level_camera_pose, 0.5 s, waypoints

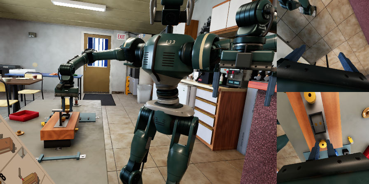R -359 266 849, 0 100 0, -97 0 -24, 23. L 277 72 438, 0 100 0, 79 0 -62, 110. Base. Camera 373, 1 17 99, 100 -7 0
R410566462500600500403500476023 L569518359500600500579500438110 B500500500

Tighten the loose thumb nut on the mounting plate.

R410566462500600500403500476038
